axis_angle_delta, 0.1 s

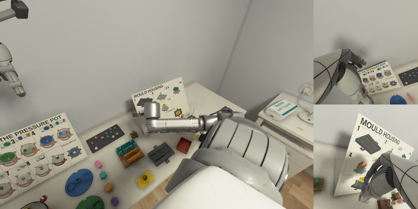R 499 -504 158, 4 -4 -100, 60 -80 5, 2, tips 17 37 123, 19 62 123, 7 49 67, -11 46 60. L 595 -83 604, 0 0 -100, -100 0 0, 104, tips 9 10 133, 25 -112 135, 6 -113 135, -11 -113 131. Base. Camera 108 -69 803, 47 -59 -66, -78 -62 0

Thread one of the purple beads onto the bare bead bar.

right position: -3.1 -4.8 0.8; rotation: -0.05 0.10 -0.99 4.5; gripper: 0.0; thumb: 0.1 1.0 -0.4; index: 0.1 -0.8 -0.4; middle: 0.0 -0.1 0.1; ring: 0.0 -0.1 0.1
left position: 0.0 0.0 0.0; rotation: 0.44 -0.85 0.28 0.1
base: 0.0 0.0 0.0
